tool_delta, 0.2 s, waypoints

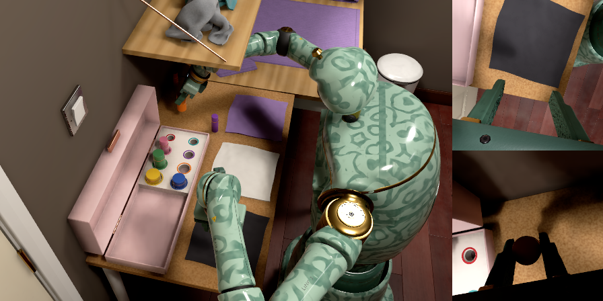R -138 1013 1093, -49 86 9, 20 1 98, 31. L 4 931 536, 3 99 16, 98 1 -21, 60. Base. Camera 1113, 1 76 65, 100 -2 0

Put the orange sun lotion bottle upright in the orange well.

R477474485501500499495 L500500500 B500500500
